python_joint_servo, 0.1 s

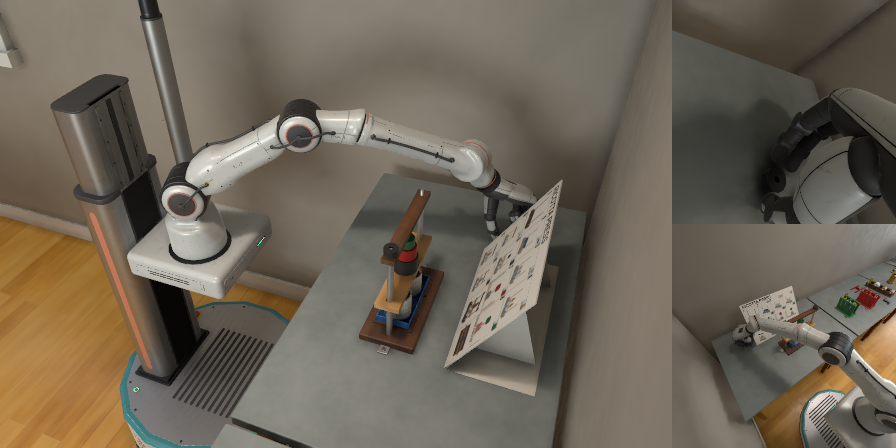R joints -20 53 57 6 40 -53, 830 328 27, 14 -13 -98, 65 76 -1, 39, tips 21 36 176, 33 97 178, 9 96 178, -14 57 94, -31 56 85. Torso joints 417. Base. Camera 914 -966 1055, -32 71 -62, 92 38 -4
arm.servo_j([-0.354, 0.921, 0.990, 0.102, 0.696, -0.932])
arm.gripper.move(0.039)
arm.move_thumb(0.021, 0.036, 0.176)
arm.move_index(0.033, 0.097, 0.178)
arm.move_middle(0.009, 0.096, 0.178)
arm.move_ring(-0.014, 0.057, 0.094)
arm.move_little(-0.031, 0.056, 0.085)
torso.move(0.417)
base.move(0.000, 0.000, 0.000)

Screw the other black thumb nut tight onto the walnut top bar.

arm.servo_j([-0.353, 0.926, 0.995, 0.113, 0.682, -0.937])
arm.gripper.move(0.040)
arm.move_thumb(0.021, 0.038, 0.176)
arm.move_little(-0.030, 0.056, 0.084)
